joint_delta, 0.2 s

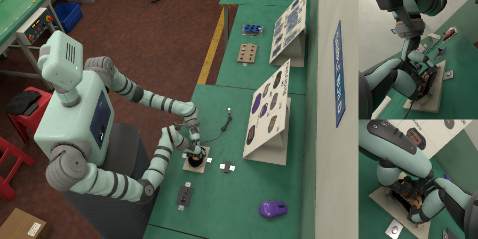R joints 41 0 -67 79 32 -109 123, 402 76 14, 1 -1 -100, 98 -20 1, 19, tips 14 17 91, 14 60 92, 5 38 53. L joints 10 25 -19 85 114 -65 -59, 401 104 24, 8 -55 -83, -32 78 -54, 0, tips 18 -38 67, 14 -41 105, 5 -36 62. Torso joints 326. Base. Camera 529 -684 1238, -14 62 -77, 99 7 -13

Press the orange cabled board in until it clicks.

R500500500501500499500498t499500500i500499499m500500500 L500500500499500500499500t501501500i500501500m500500500 B500500500
